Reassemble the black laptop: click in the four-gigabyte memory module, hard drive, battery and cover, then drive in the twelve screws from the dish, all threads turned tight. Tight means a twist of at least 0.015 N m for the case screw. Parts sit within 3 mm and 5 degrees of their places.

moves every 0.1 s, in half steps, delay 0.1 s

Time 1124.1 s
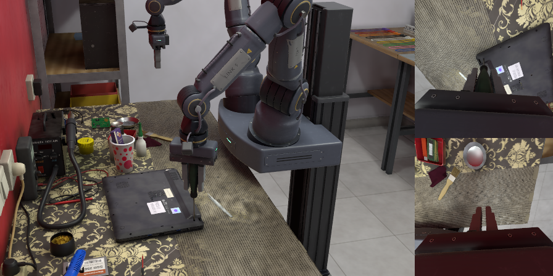C524 R452637704500600500477500597007e519538704 L490663518500600500410500543026e544549530

L504510499500614500500
L504510499500614500500e509516478
L504510499500614500500e511516478
L504510499500616500500e509516480
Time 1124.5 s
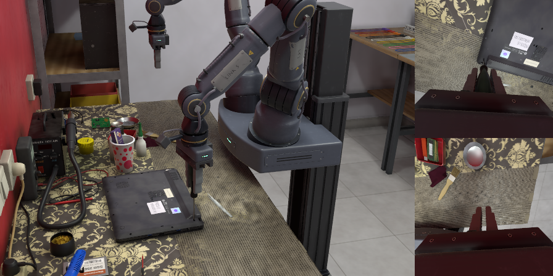C524 R452636704500600500477500597007e519538704 L490663518500600500472500596026e546550527

L502510500500612500500e507514483
L502510500500614500500e509516480
L504510499500614500500
L504510499500616500500
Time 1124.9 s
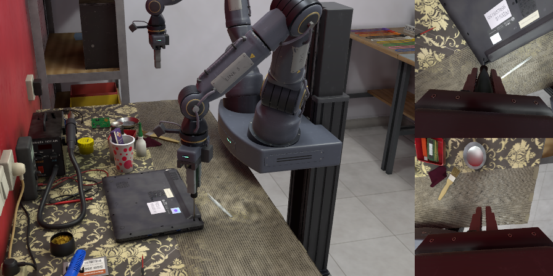C524 R452636704500600500477500597007e520538704 L490663518500600500542500591026e548552525

L504510499500616500500
L502510500500616500500
L502510500502616500500e514522473
L502510500502616500500e515526471
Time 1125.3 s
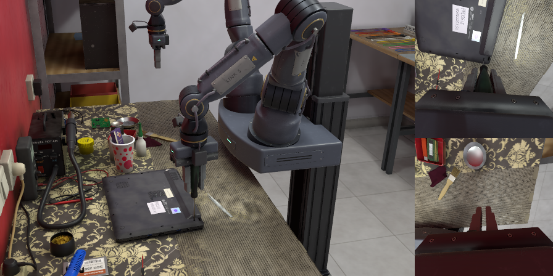C524 R452636704500600500477500597007e520538704 L490663518500600499598500519026e551555521

L504510499502614502500e514524475
L504510499500616502500e514524477
L502510502500616500500e514526475
L502510502500614500500
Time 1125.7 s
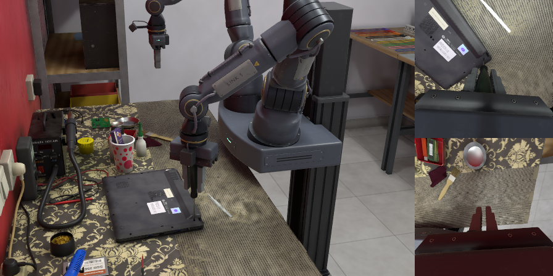C524 R452636704500600500477500597007e519538704 L490663517500600500581500441026e554559517

L502510500502608500500
L504510499502570500500
L504510499500528500500
hold
